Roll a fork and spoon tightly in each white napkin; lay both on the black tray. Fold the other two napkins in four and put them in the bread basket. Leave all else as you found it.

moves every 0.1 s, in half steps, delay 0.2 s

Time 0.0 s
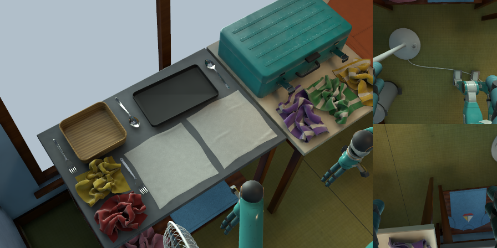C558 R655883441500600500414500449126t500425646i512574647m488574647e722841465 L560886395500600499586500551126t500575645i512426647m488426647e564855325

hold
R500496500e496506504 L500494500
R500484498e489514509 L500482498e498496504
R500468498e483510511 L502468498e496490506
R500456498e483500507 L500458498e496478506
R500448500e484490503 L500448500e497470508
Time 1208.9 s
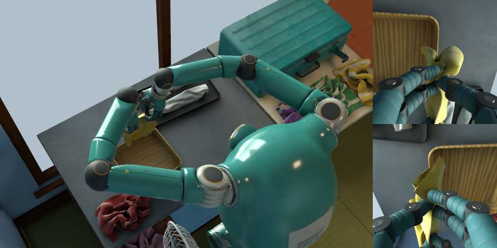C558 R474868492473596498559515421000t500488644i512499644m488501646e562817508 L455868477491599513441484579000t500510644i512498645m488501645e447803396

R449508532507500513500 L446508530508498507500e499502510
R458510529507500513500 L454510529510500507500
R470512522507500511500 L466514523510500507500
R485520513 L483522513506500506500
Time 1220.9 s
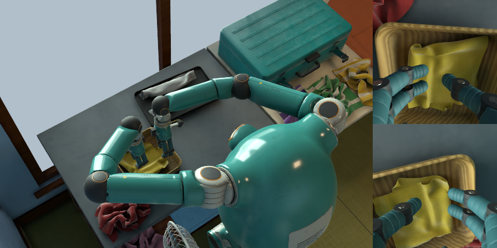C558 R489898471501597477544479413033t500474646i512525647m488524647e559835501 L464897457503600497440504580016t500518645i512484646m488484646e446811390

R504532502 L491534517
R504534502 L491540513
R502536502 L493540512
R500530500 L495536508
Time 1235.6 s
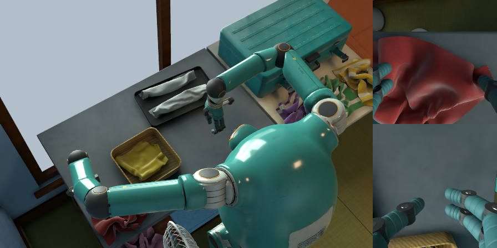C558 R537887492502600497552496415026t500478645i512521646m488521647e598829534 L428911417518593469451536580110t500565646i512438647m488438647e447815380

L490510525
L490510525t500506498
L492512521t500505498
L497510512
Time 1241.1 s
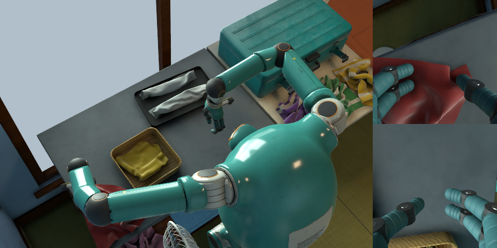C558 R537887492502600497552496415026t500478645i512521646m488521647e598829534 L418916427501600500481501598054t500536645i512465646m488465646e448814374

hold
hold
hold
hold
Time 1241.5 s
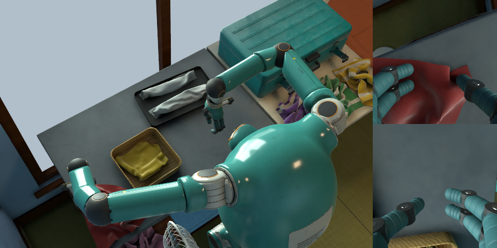C558 R537887492502600497552496415026t500478645i512521646m488521647e598829534 L419916427501600500481501598054t500536645i512465646m488465646e448814374

Lt500508500i500491500m500491500
L500502500t500517500i500483500m500483500
Lt500524500i500476500m500475500
Lt500519500i500478500m500479500
L500504500i500482499m500483499
Li500488498
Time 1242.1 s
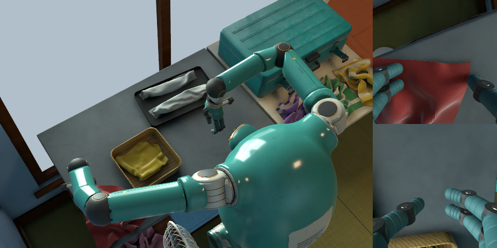C558 R537887492502600497552496415026t500478645i512521646m488521647e598829534 L419917427500600499481501598090t500554646i512448647m488447647e448814374

Lm500497499
Li500499500m500501500
Li500504501m500503500
Li500506501
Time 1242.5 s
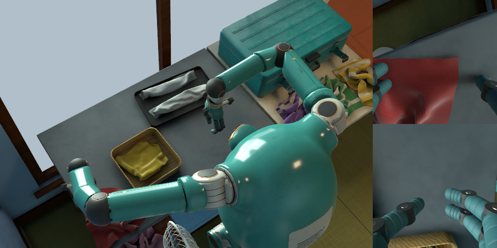C558 R537887492502600497552496415026t500478645i512521646m488521647e598829534 L419917427501600499481501598109t500561646i512433645m488436646e448815374

L500502498m500503501
Li500504501
L500502500m500502501
Li500503500
Li500503500m500502500
hold
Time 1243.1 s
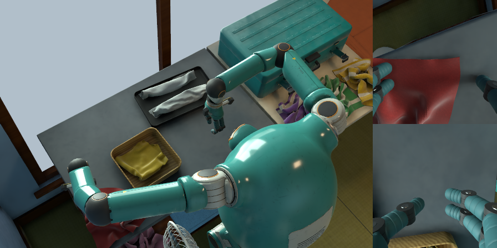C558 R537887492502600497552496415026t500478645i512521646m488521647e598829534 L419917427501600499481501598106t500562645i512438647m488439647e448815374

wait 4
L500490502500500500500m500501501
L502480502
L500474502500500502500i500500501
L500478502i500499500m500499500
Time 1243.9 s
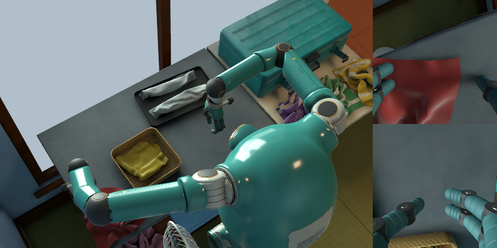C558 R537887492502600497552496415026t500478645i512521646m488521647e598829534 L419916427501600499481501598104t500562645i512440646m488440647e448814374

L500486500
hold
L500500500
hold
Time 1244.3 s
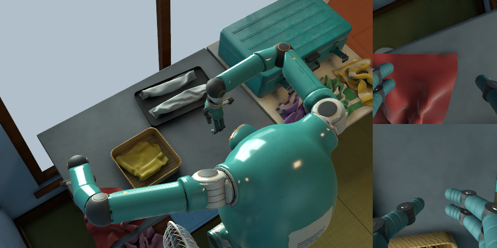C558 R537887492502600497552496415026t500478645i512521646m488521647e598829534 L419912427500600499481501598104t500561646i512440647m488440647e449812373

Lt500496500i500504500m500503500
L500496502500508500500t500488500i500512500m500511500
L502490502498518500500t500488500i500512500
L502486502498526500500t500491500i500512500m500511500
L502486502498530500500t500495500i500512500m500511500
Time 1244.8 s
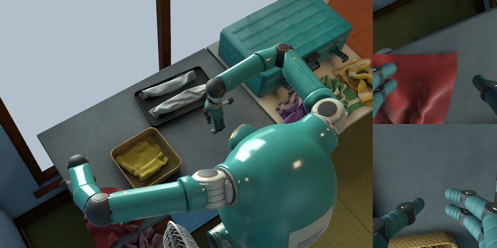C558 R537887492502600497552496415026t500478645i512521646m488521647e598829534 L419911427500600499485501599092t500555646i512446647m488445647e449812373

L502488504498534500500t500497500i500512500m500511500
L502490504498534498500t500495500i500512500m500511500
L502496504498534498500t500493500i500512500m500511500
L502500502500534500500t500491500i500512500m500512500
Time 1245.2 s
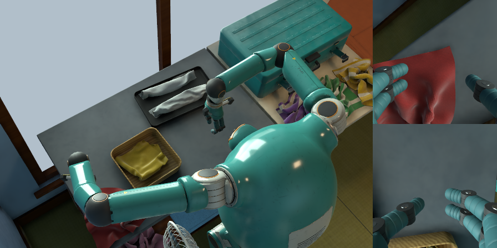C558 R537887492502600497552496415026t500478645i512521646m488521647e598829534 L419908428499600497508503600072t500548646i512460647m488458647e449811373

L502500502500536500500t500491500i500512500m500512500
L502500502500534500500t500488500i500505500m500512500
L502500502500534500500t500488500i500505500m500506500
L502500502500534500500t500488500i500503500m500505500
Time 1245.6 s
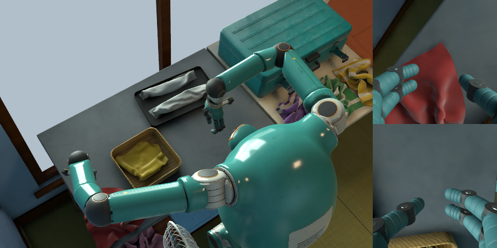C558 R537887492502600497552496415026t500478645i512521646m488521647e598829534 L419908428499600497533503594049t500538646i512473647m488471647e449811373

L500500502498534502500t500497499i500504499m500504499
L500500502498534502500t500490497i500510498m500510497
L502500502500534500500t500497499i500502499m500503499
L500500500500534500500t500488497i500506498m500507498
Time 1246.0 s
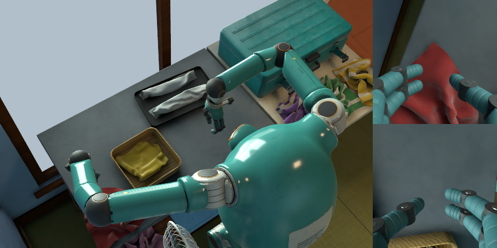C558 R537887492502600497552496415026t500478645i512521646m488521647e598829534 L420908429498600497556504583033t500527645i512477646m488478647e449811373

L500502500500534500500t500500501i500496501m500495501
L500502500500534500500
L500504502498534500500
L500506502498534500500
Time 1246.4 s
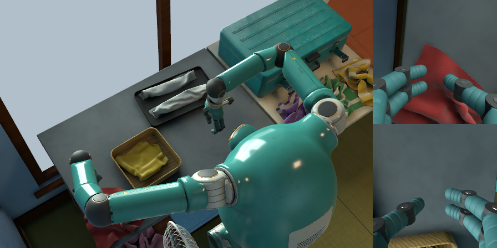C558 R537887492502600497552496415026t500478645i512521646m488521647e598829534 L420908429497600498573504568020t500519643i512482645m488483645e449811372

L502510502500534500500t500501501
L500510500500534500500
L500510500500528500500
L500508500500518500500
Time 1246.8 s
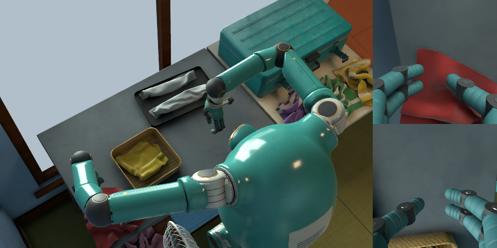C558 R537887492502600497552496415026t500478645i512521646m488521647e598829534 L420910429497600498589504545028t500523645i512478646m488477646e449812373

L500504500500510500500
hold
hold
hold
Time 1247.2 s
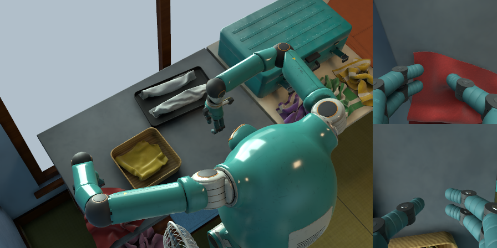C558 R537887492502600497552496415026t500478645i512521646m488521647e598829534 L420911429497600498594504533029t500523646i512478646m488477646e449813373

hold
L496506500
L492510499500502502500
L494514500e497500510
L496514500502502500500
L498514502
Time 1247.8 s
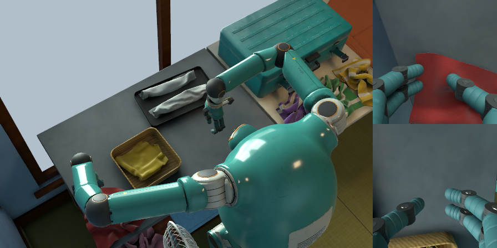C558 R537887492502600497552496415026t500478645i512521646m488521647e598829534 L419912429496600498595504532029t500523646i512478646m488477646e449814373

L500514498
L500510500
L500504500
hold
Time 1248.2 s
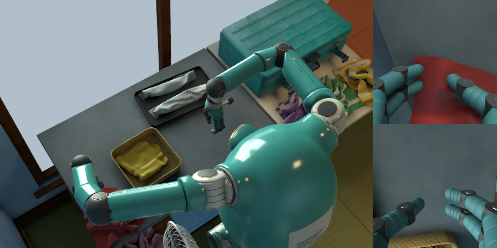C558 R537887492502600497552496415026t500478645i512521646m488521647e598829534 L419915429496600499595504532029t500523646i512478646m488477646e448814375

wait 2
L500502500
L500504500
L500506500
L500506500
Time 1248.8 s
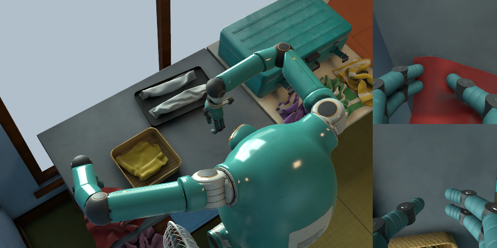C558 R537887492502600497552496415026t500478645i512521646m488521647e598829534 L419916429496600499595504532029t500523646i512478646m488477646e448814375

L500506500
hold
Lt500501500
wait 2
Lt500496500i500504500m500504500
hold
Li500504500
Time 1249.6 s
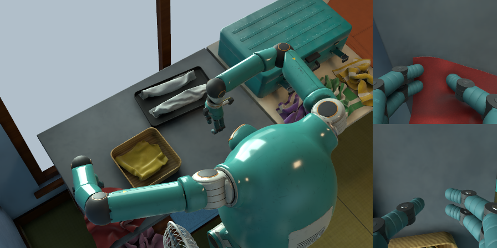C558 R537887492502600497552496415026t500478645i512521646m488521647e598830534 L419916429496600500595504532028t500523645i512478646m488477646e448815375

Lt500497500i500504500m500504500
L500506498t500497500i500504500m500504500
Lt500497501i500504501
Lt500497501i500504500m500504500
